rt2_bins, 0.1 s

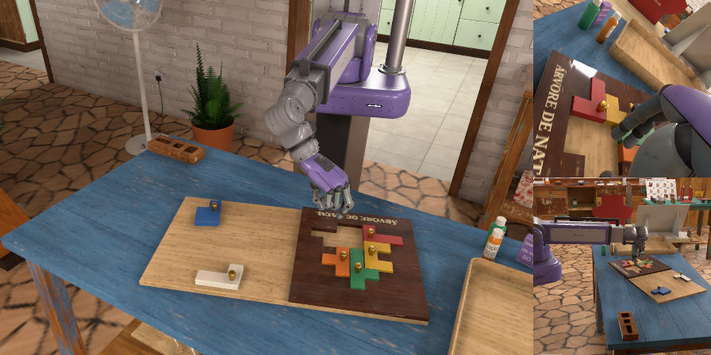R 604 3 85, 3 6 -100, 43 90 7, 33, tips 15 24 122, 24 71 123, 6 72 123, -9 32 78, -18 32 70. Camera 1398 -34 661, -83 -11 -54, -15 99 3

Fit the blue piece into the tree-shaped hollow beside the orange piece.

0 126 105 128 127 129 101 164 128 128 128 128 128 128 128 128 128 128 128 128 128 128 128
